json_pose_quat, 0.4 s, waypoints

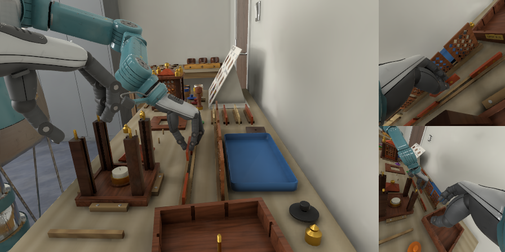R 422 -206 1058, 2 36 -93, 74 62 26, 47, tips 15 16 124, 24 78 126, 6 78 126. L 528 86 891, 10 0 -99, -99 0 -10, 1, tips 15 -37 124, 24 -53 126, 7 -54 125. Base. Camera 590 -494 1153, -9 94 -34, 100 8 -5
{"right": {"position": [0.422, -0.206, 1.058], "rotation": [0.063, -0.399, -0.898, -0.172], "gripper": 0.047, "thumb": [0.015, 0.016, 0.124], "index": [0.024, 0.078, 0.126], "middle": [0.006, 0.078, 0.126]}, "left": {"position": [0.528, 0.086, 0.891], "rotation": [0.036, -0.708, 0.705, -0.035], "gripper": 0.001, "thumb": [0.015, -0.037, 0.124], "index": [0.024, -0.053, 0.126], "middle": [0.007, -0.054, 0.125]}, "base": [0.000, 0.000, 0.000]}

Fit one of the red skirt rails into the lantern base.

{"right": {"position": [0.422, -0.206, 1.059], "index": [0.024, 0.079, 0.126]}, "left": {"position": [0.462, 0.026, 0.997], "rotation": [0.020, -0.710, 0.703, -0.043], "gripper": 0.000, "thumb": [0.016, -0.050, 0.120], "index": [0.022, -0.047, 0.123], "middle": [0.006, -0.047, 0.122]}}
